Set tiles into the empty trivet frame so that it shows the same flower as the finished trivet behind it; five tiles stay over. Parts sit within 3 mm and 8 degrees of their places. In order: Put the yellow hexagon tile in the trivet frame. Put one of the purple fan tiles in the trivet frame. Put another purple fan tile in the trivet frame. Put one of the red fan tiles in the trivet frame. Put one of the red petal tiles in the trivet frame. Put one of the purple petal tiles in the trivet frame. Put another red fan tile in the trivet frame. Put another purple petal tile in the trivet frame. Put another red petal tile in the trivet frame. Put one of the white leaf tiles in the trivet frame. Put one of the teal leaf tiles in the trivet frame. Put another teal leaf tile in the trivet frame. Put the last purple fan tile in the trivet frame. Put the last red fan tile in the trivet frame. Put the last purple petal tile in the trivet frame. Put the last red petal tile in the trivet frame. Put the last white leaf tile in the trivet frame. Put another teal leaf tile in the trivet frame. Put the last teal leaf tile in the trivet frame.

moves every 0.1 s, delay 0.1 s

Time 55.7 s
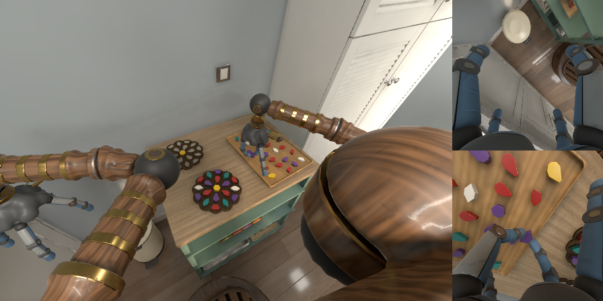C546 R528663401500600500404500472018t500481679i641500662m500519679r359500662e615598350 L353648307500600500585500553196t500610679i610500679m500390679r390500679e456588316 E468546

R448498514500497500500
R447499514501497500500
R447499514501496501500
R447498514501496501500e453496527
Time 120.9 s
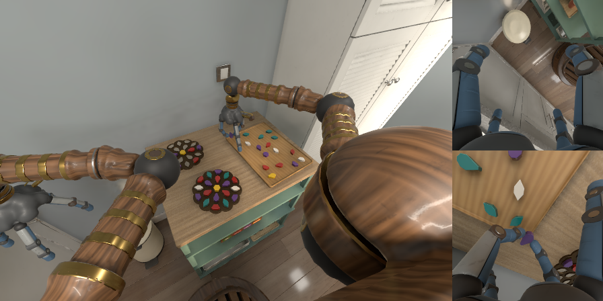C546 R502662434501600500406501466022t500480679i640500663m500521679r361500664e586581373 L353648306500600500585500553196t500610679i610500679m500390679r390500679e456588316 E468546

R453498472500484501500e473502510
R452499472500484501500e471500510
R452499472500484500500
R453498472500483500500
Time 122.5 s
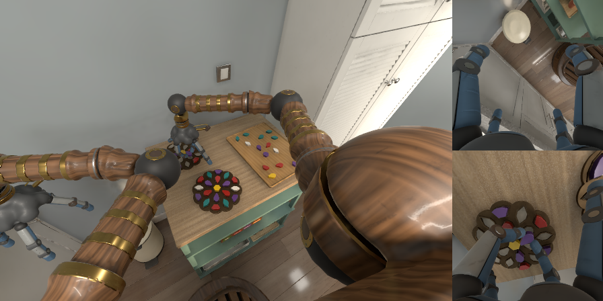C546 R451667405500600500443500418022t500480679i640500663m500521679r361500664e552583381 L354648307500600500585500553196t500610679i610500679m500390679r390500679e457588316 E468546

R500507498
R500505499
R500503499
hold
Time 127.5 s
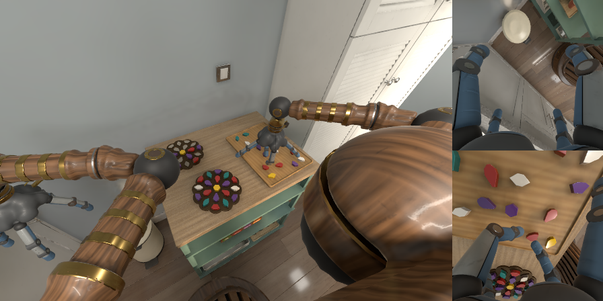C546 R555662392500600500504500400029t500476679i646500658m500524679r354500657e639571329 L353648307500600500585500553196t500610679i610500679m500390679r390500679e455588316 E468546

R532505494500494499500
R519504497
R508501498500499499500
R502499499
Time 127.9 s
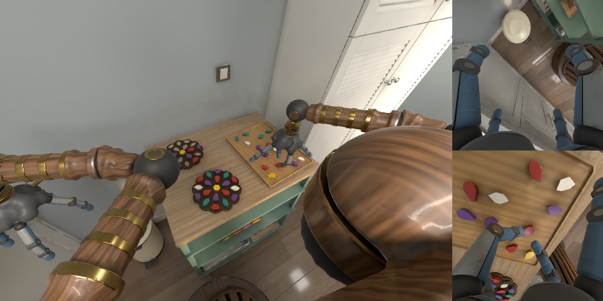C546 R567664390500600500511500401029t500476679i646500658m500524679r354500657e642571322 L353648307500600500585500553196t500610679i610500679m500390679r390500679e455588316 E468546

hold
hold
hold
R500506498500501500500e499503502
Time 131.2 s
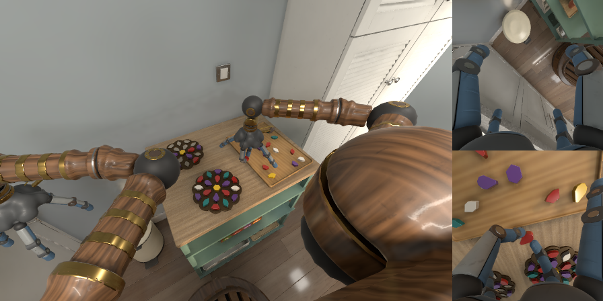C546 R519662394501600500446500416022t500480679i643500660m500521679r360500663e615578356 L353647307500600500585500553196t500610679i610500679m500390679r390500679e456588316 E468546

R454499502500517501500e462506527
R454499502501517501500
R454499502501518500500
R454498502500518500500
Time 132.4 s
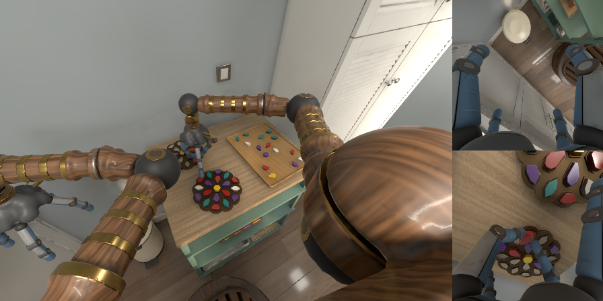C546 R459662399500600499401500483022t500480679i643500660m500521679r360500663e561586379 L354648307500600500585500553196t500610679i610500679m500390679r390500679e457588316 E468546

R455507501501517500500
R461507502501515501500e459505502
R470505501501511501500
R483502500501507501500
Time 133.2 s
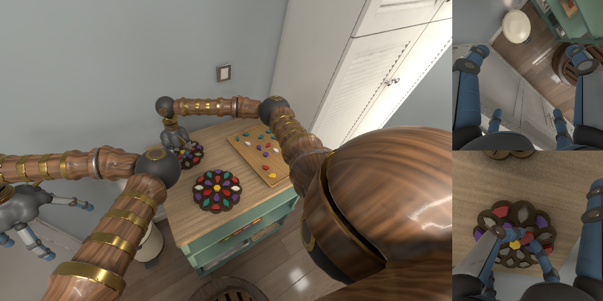C546 R440666400500600500400500508022t500480679i643500660m500521679r360500663e542588380 L354648307500600500585500553196t500610679i610500679m500390679r390500679e457588316 E468546

R500499498500501500500
hold
hold
R499502497
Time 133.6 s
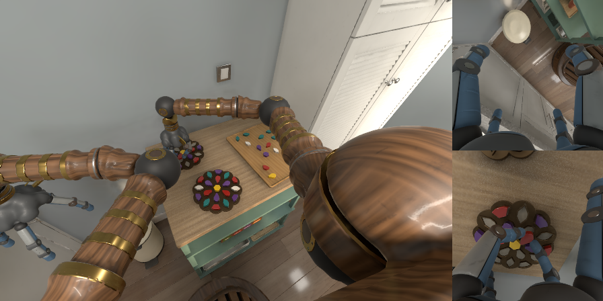C546 R440666400500600500400500509022t500480679i643500660m500521679r360500663e543588380 L354648307500600500585500553196t500610679i610500679m500390679r390500679e457588316 E468546

R499505496500501500500
R499507496
R499506498
R500503499
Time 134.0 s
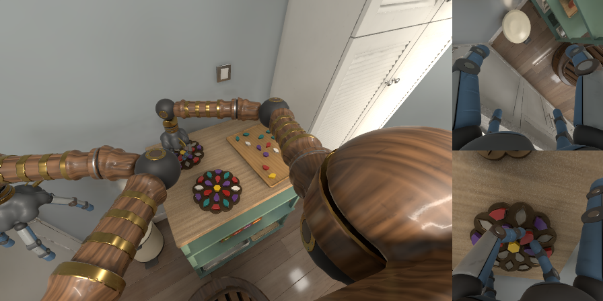C546 R440669399500600499400500510022t500480679i643500660m500521679r360500663e542590380 L354648307500600500585500553196t500610679i610500679m500390679r390500679e457588316 E468546

R500500499
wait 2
R500500499
R500501499500499500500
R500502499
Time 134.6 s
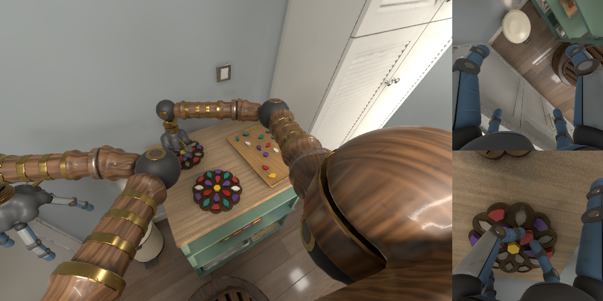C546 R440670399500600499400500510022t500480679i643500660m500521679r360500663e542591380 L354648307500600500585500553196t500610679i610500679m500390679r390500679e457588316 E468546

R500502499
hold
hold
hold
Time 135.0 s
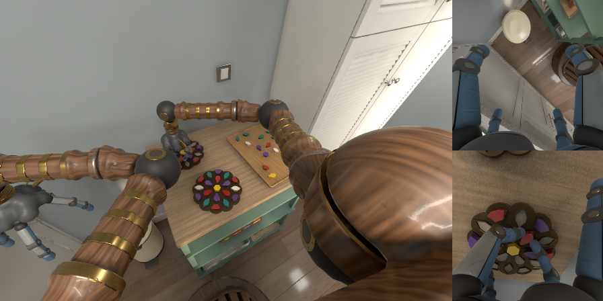C546 R440671400500600499400500509022t500480679i643500660m500521679r360500663e542591380 L354648307500600500585500553196t500610679i610500679m500390679r390500679e457588316 E468546

Rm500499500
Rt500501500m500499500
Rt500499500m500501500
Rt500498500m500502499
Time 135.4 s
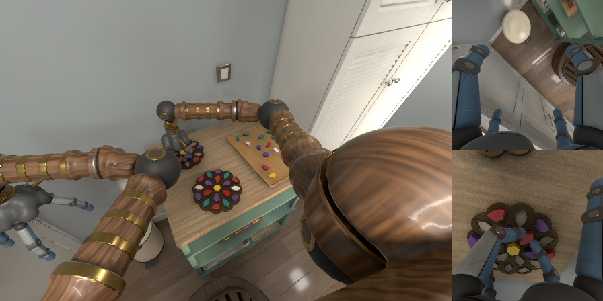C546 R440671400500600499400500509022t500480679i643500660m500522679r360500663e542591380 L354648307500600500585500553196t500610679i610500679m500390679r390500679e457588316 E468546

Rt500497500
Rm500502500
Rt500498500i501500499r498500498
Rr497500498
hold
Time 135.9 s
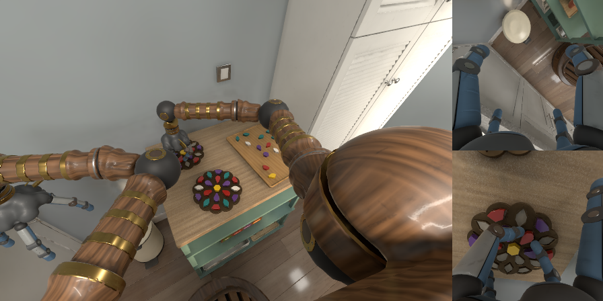C546 R440671400500600499400500509027t500477679i643500661m500524679r359500662e542591380 L354648307500600500585500553196t500610679i610500679m500390679r390500679e457588316 E468546

Rt500499500
R499495498
R499488498t500499500
R503482499i503500497r499500499
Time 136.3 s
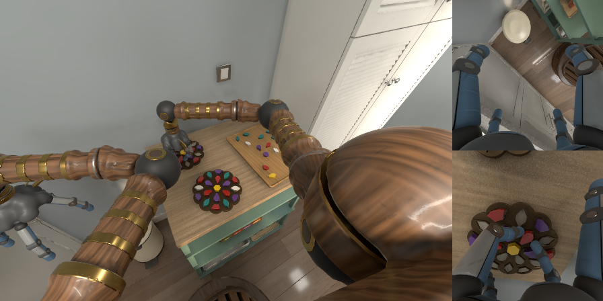C546 R440669399500600499400500509028t500476679i642500661m500524679r357500660e542590380 L354648307500600500585500553196t500610679i610500679m500390679r390500679e457588316 E468546

R509482500501499500500i504500497r498500498e506490502
R519486501500497499500i504500496r497500497e513489502
R530490502500495499500t500501500
R541494504500493500500r495500496
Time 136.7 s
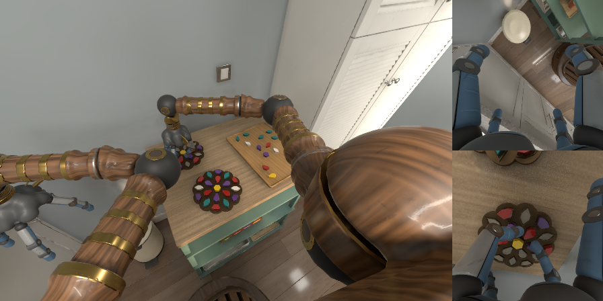C546 R446663400500600500400500506029t500476679i644500659m500524679r358500661e550586381 L354648307500600500585500553196t500610679i610500679m500390679r390500679e457588316 E468546

R549497506500492500500
R554499506499492500500r497500497e546499493
R554499505499492500500e546497491
R554499506500492500500e545497489
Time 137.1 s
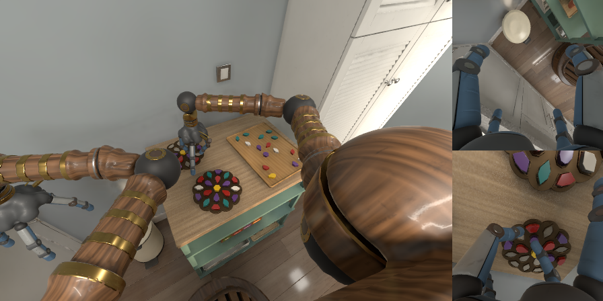C546 R467662403500600500400500494028t500477679i646500658m500524679r354500657e572586377 L354648307500600500585500553196t500610679i610500679m500390679r390500679e457588316 E468546

R554500506500492499500e543498487
R554499506500492499500e542497485
R554498506500491499500e541497483
R554499506500491499500e538497482
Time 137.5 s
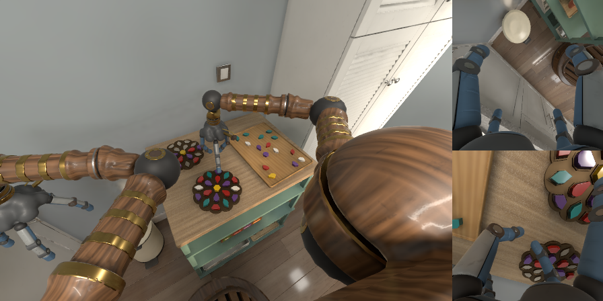C546 R491662406500600500402500481028t500477679i646500658m500524679r354500657e592584370 L353648307500600500585500553196t500610679i610500679m500390679r390500679e456588316 E468546

R554499505500492499500e538496480
R554499505500492500500e535497479
R554499506499492500500e534495478
R554499506500492499500
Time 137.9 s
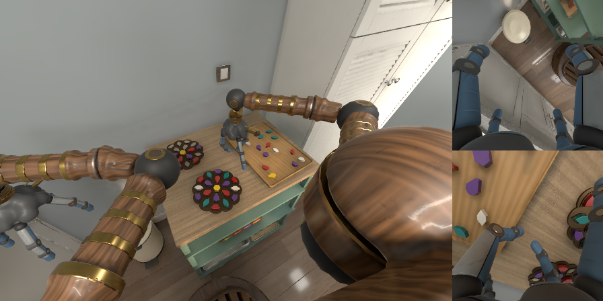C546 R515662409499600500405500468028t500477679i646500658m500524679r354500657e610582359 L353648307500600500585500553196t500610679i610500679m500390679r390500679e456588316 E468546

R554499506500492499500
R554498506500492499500
R554498506500492500500e526495476
R554499506500492500500e524495476
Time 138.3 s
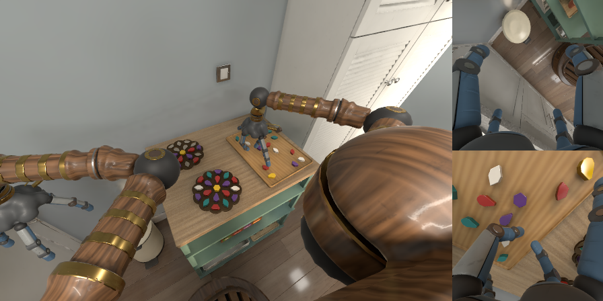C546 R539662412500600500410500456028t500477679i646500658m500524679r354500657e623580348 L353648307500600500585500553196t500610679i610500679m500390679r390500679e456588316 E468546

R554500506500492499500e521494478
R549502505500492499500
R540504504500493499500
R528504502501496500500
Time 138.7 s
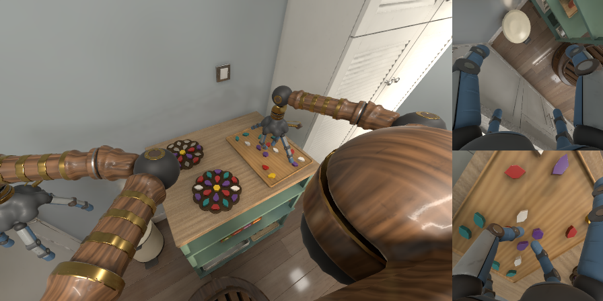C546 R561663415500600499417500445028t500477679i646500658m500524679r354500657e632579338 L353648307500600500585500553196t500610679i610500679m500390679r390500679e455588316 E468546

R515502500501498500500
R505500499
hold
hold
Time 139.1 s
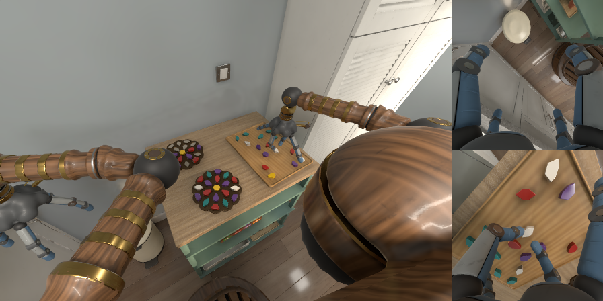C546 R567664416500600500418500442028t500477679i646500658m500524679r354500657e633579336 L353648307500600500585500553196t500610679i610500679m500390679r390500679e455588316 E468546

hold
hold
R499505498
R499511497
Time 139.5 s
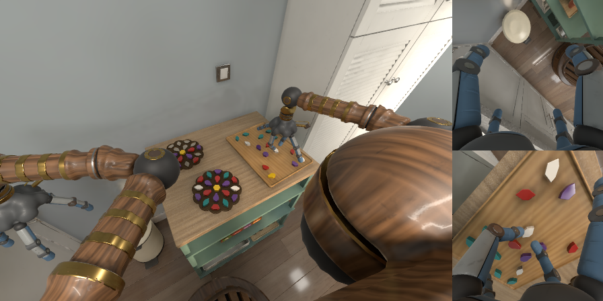C546 R567665416500600500418500442028t500477679i646500658m500524679r354500657e633580336 L353648307500600500585500553196t500610679i610500679m500390679r390500679e455588316 E468546

R499513498
R500511499
R500507498e497503503
R500502498e497499504
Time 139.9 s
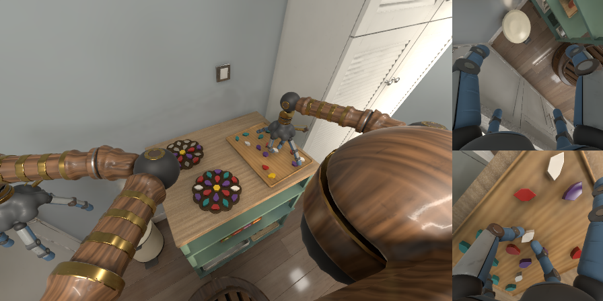C546 R567671415500600500418500442028t500477679i646500658m500524679r354500657e633583336 L353648307500600500585500553196t500610679i610500679m500390679r390500679e455588316 E468546

hold
R500499499500501500500
hold
hold
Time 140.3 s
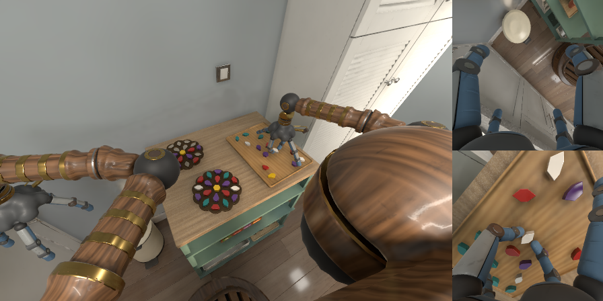C546 R567671415500600500418500443028t500477679i646500658m500524679r354500657e633582336 L353648307500600500585500553196t500610679i610500679m500390679r390500679e455588316 E468546

Rt500503500m500497500
Rt500505500m500495500
Rt500505500
Rt500505500m500495500
Rt500505500m500495500
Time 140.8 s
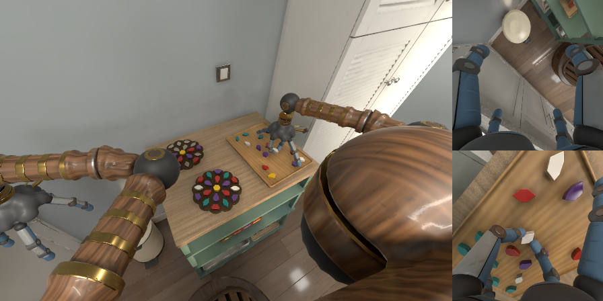C546 R567671415500600500418500443019t500481679i646500658m500520679r354500657e633582336 L353648307500600500585500553196t500610679i610500679m500390679r390500679e455588316 E468546

Rt500502499i499500501m500497499r502500501
R499498498i497500503m500497498r504500503
R499492498i496500504r505500504
R499484499i495500504r502500502
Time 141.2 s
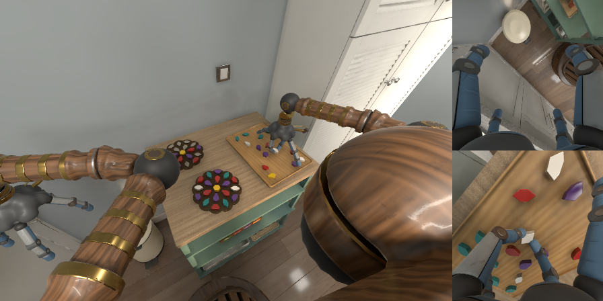C546 R567670415500600500418500443018t500482679i644500659m500519680r357500659e633582336 L353648307500600500585500553196t500610679i610500679m500390679r390500679e455588316 E468546

R495481499500498500500r502500502
R488483498500497500500i498500501r502500502
R477488497500495500500i499500501
R467492497500492500500
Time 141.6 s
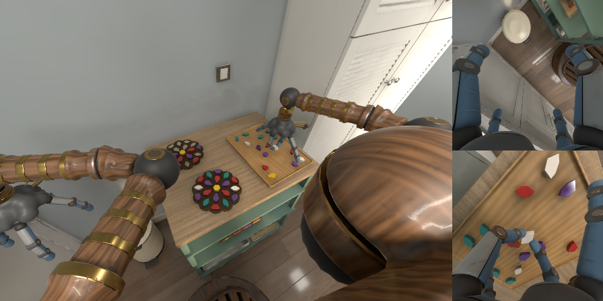C546 R563663415500600500419500441018t500482679i640500662m500519679r359500662e631579338 L353648307500600500585500553196t500610679i610500679m500390679r390500679e455588316 E468546

R458496497500490500500e479499525
R452498497500489500500e475499528
R450498496500488500500e472501529
R450499496500488500500e470502529
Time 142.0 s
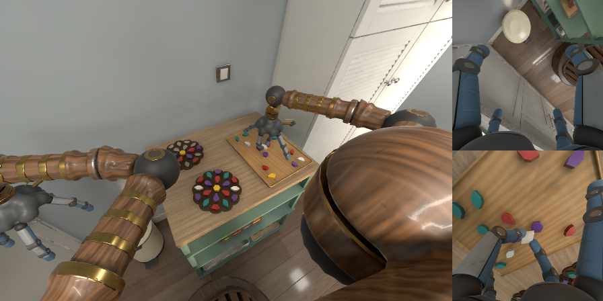C546 R545663415500600500430500429018t500482679i639500663m500519679r360500663e622579349 L353649307500600500585500553196t500610679i610500679m500390679r390500679e456588316 E468546

R450499496500489500500e469503528
R450498496501489501500e469502526
R450498496501488501500
R450499496500488500500
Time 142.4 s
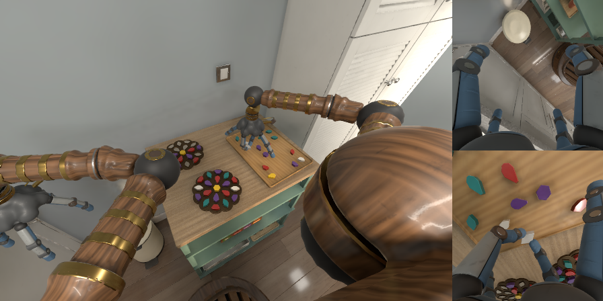C546 R523662413500600500443500418018t500482679i639500663m500519679r360500663e609578360 L353648307500600500585500553196t500610679i610500679m500390679r390500679e456588316 E468546

R450499496500488500500
R450499497500488501500e460503523
R450499497500489501500e460502521
R450498496501489501500e458501520
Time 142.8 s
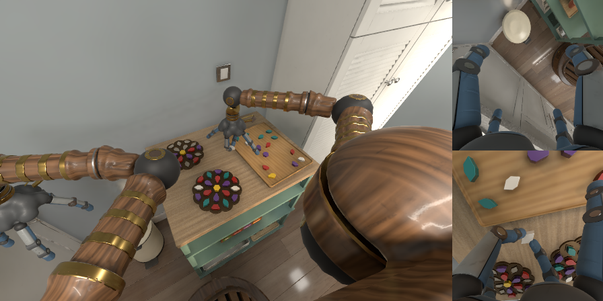C546 R501662413500600499460500409018t500482679i639500663m500519679r360500663e592579370 L353648307500600500585500553196t500610679i610500679m500390679r390500679e456588316 E468546

R450498496501488501500e457503518
R451499496501488500500e456504516
R451503496501489500500e455504514
R451507497500489501500e454505512
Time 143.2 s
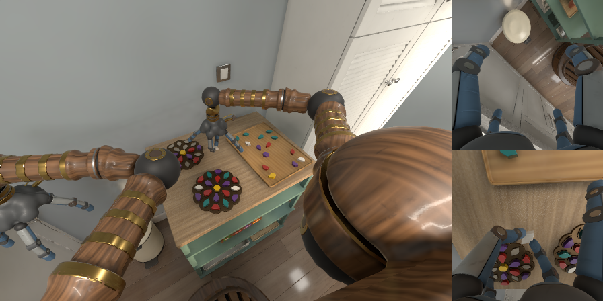C546 R479663412501600500476500403018t500482679i639500663m500519679r360500663e574580377 L353648307500600500585500553196t500610679i610500679m500390679r390500679e456588316 E468546

R458507497500490501500
R468506497501492501500
R481503498
R492500498501498500500
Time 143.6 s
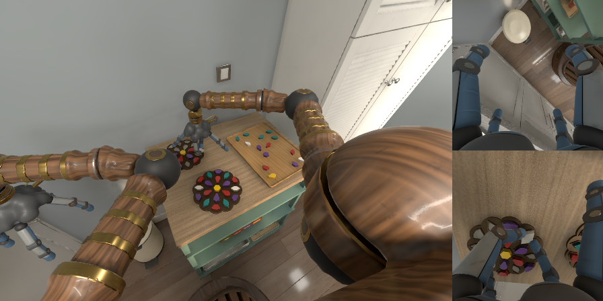C546 R463666411500600500490500401018t500482679i639500663m500519679r360500663e561582380 L354648306500600500585500553196t500610679i610500679m500390679r390500679e457588316 E468546

R498499498
hold
hold
hold
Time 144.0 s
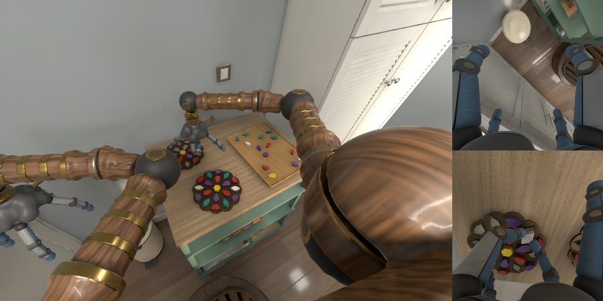C546 R462666411500600500491500400018t500482679i639500663m500519679r360500663e560582380 L354648307500600500585500553196t500610679i610500679m500390679r390500679e457588316 E468546

R499502498
R499505497
R499506498
R499506499
hold
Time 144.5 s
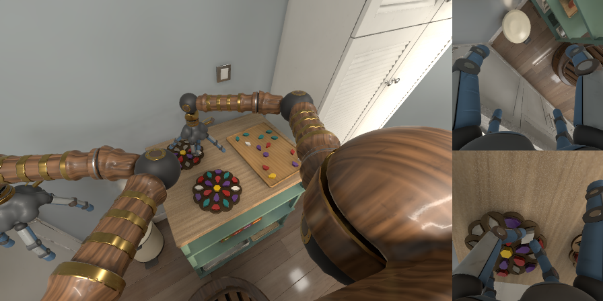C546 R461669411500600500491500400018t500482679i639500663m500519679r360500663e560584380 L354648307500600500585500553196t500610679i610500679m500390679r390500679e457588316 E468546

R500501498
hold
hold
hold
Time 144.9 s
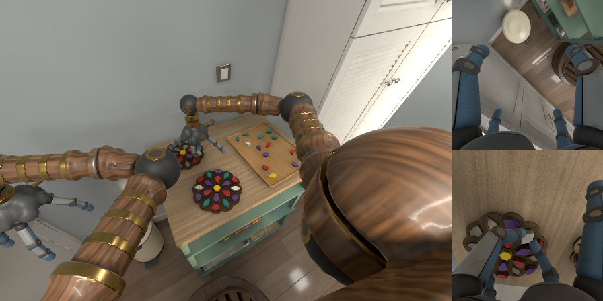C546 R461670411500600500491500400018t500482679i639500663m500519679r360500663e560584380 L354648306500600500585500553196t500610679i610500679m500390679r390500679e457588316 E468546

hold
R500500498
R500502498500501500500
R500502499
R500501499
hold
